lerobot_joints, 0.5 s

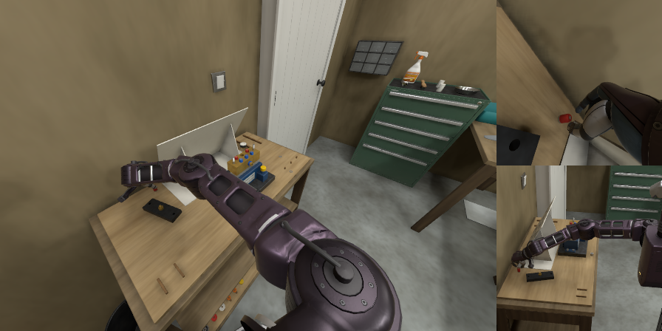R joints 83 15 -106 43 50 -50 48, 723 -172 55, 10 -35 -93, 99 -2 12, 11, tips 13 22 104, 13 55 105, 5 37 62, -8 34 55, -18 33 49. Torso joints 660. Base. Head -49 39. Camera 107 -67 552, 50 -59 -63, -76 -65 0
{"j1.pos": 83.2, "j2.pos": 14.6, "j3.pos": -106.5, "j4.pos": 43.3, "j5.pos": 50.0, "j6.pos": -50.4, "j7.pos": 48.4, "grip.pos": 14, "thumb_x.pos": 12.7, "thumb_y.pos": 22.4, "thumb_z.pos": 103.7, "index_x.pos": 12.8, "index_y.pos": 55.4, "index_z.pos": 104.9, "middle_x.pos": 5.4, "middle_y.pos": 36.8, "middle_z.pos": 61.7, "ring_x.pos": -8.4, "ring_y.pos": 33.7, "ring_z.pos": 54.6, "little_x.pos": -18.0, "little_y.pos": 32.7, "little_z.pos": 49.4, "t1.pos": 660.5, "forward.pos": 0.0, "left.pos": 0.0, "turn_left.pos": 0.0, "pan.pos": -49.3, "tilt.pos": 39.3}

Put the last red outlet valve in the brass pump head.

{"j1.pos": 81.0, "j2.pos": 13.2, "j3.pos": -106.3, "j4.pos": 40.3, "j5.pos": 48.9, "j6.pos": -48.5, "j7.pos": 48.8, "grip.pos": 0, "thumb_x.pos": 12.8, "thumb_y.pos": 28.6, "thumb_z.pos": 104.3, "index_x.pos": 13.8, "index_y.pos": 46.1, "index_z.pos": 105.8, "middle_x.pos": 5.4, "middle_y.pos": 36.8, "middle_z.pos": 62.7, "ring_x.pos": -8.4, "ring_y.pos": 33.7, "ring_z.pos": 55.6, "little_x.pos": -18.0, "little_y.pos": 32.7, "little_z.pos": 50.3, "t1.pos": 660.5, "forward.pos": 0.0, "left.pos": 0.0, "turn_left.pos": 0.0, "pan.pos": -49.3, "tilt.pos": 39.3}
